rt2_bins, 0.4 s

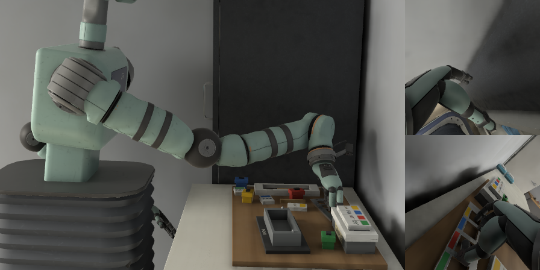R 630 -166 868, 6 1 -100, 10 -100 0, 29, tips 13 11 91, 13 68 91, 5 37 63. L 200 216 673, 63 -58 -51, -28 -79 54, 81, tips 13 10 103, 18 -89 104, 3 -89 105. Base. Camera 417 -1433 1301, -7 98 -20, 100 7 0

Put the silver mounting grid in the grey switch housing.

0 128 128 127 128 128 128 186 128 132 128 128 124 127 128 128 128 128 128 128 128 128 128 0 128 128 128 128 128 128 128 128 128 128 128 128
